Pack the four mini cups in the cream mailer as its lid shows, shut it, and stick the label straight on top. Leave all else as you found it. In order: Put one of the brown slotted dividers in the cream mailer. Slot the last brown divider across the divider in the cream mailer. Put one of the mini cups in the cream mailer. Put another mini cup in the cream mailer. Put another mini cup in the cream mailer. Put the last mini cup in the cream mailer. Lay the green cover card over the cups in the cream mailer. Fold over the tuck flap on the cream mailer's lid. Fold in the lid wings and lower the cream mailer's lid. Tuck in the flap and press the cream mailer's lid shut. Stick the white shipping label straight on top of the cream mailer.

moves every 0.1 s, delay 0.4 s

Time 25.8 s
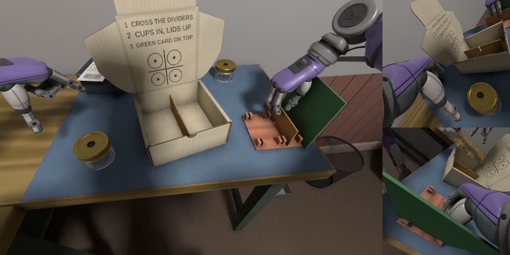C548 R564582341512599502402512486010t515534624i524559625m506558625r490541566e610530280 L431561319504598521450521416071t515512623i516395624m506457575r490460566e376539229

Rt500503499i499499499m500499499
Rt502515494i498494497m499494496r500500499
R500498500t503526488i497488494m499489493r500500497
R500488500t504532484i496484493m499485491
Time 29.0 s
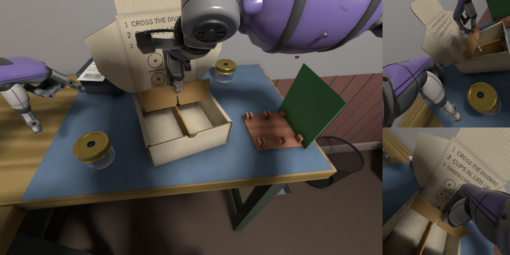C548 R491562337497600507465492593000t514540624i522553625m505552625r490542556e578514303 L431561319504598521450521416071t515512623i516395624m506457575r490460566e376539229

R502506499501500500500
R503508499
R503508500501500500500i498483492
R502508500
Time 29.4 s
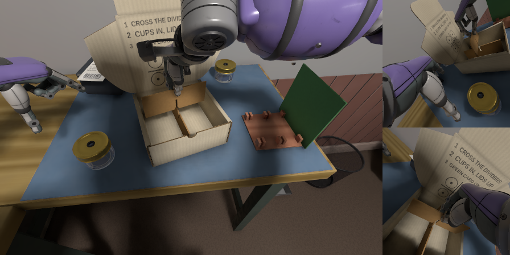C548 R491562337497600507465492593000t514539624i526550625m507552625r490543555e578514303 L431561319504598521450521416071t515512623i516395624m506457575r490460566e376539229

R501509500
R500509500t503530485i495485492
R500509500
R500510500i494488494m498484490
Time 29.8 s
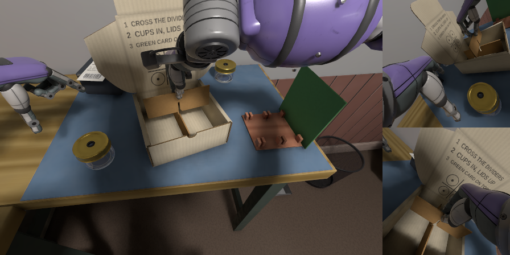C548 R492566337497600509465491593000t514540624i523552626m507552625r490543555e579516303 L431561319504598521450521416071t515512623i516395624m506457575r490460566e376539229

R500511500
R500512500
R500512500e498504501
R500512500e498503501
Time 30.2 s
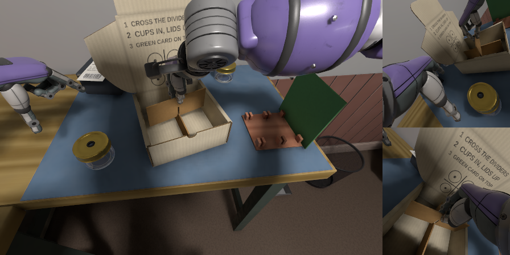C548 R493569337497600509465491593000t514539624i527549624m507553625r490543555e579518303 L431561319504598521450521416071t515512623i516395624m506457575r490460566e376539229

R500511500
R500511501
R500511501t505531485i496487493
R500511501
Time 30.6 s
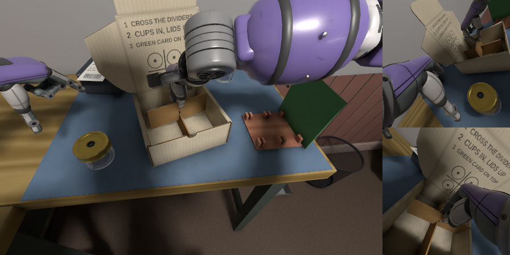C548 R493574337497600509465491593000t514539624i524550625m506552625r490543555e578520303 L431561319504598521450521416071t515512623i516395624m506457575r490460566e376539229

Rt506531484m499485491
hold
hold
R500507501
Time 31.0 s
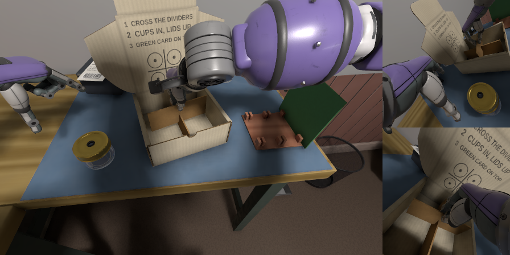C548 R492575337496599510465490593000t513540624i524551625m506552625r490543555e578521304 L431560319504598521450521416071t515512623i516395624m506457575r490460566e376539230

R500504500
R500505500
R500505500
R500505500
